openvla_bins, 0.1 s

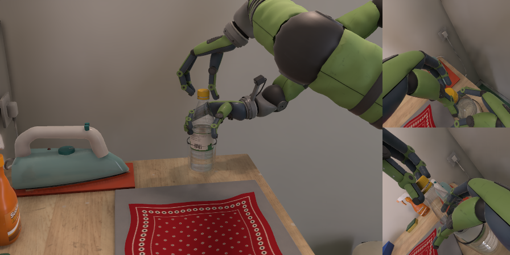R 29 7 1074, -49 55 -68, -86 -21 46, 55, tips 15 3 146, 24 72 144, 6 73 145. L 32 -91 1067, -13 91 40, 98 19 -10, 46, tips 15 -10 146, 23 -71 144, 6 -71 144. Camera 543, 1 -93 -38

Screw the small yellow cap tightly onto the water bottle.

127 128 128 129 134 130 86 128 128 128 128 128 128 128 128 128 128 128 128 127 107 123 100 128 128 128 128 128 128 128 128 128
